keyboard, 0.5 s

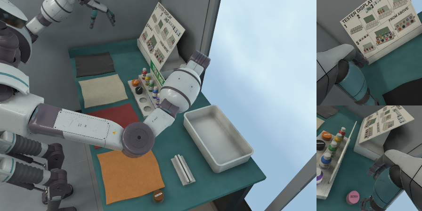R 173 809 975, 4 100 -1, -11 1 99, 66, tips 21 15 153, 30 101 155, 6 102 155. L -337 729 1468, 0 100 0, -93 0 -37, 119, tips 21 13 152, 30 -130 154, 6 -130 154. Base. Camera 968, 3 70 71, 100 -4 0

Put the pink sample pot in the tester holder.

R> d6 f68 w2
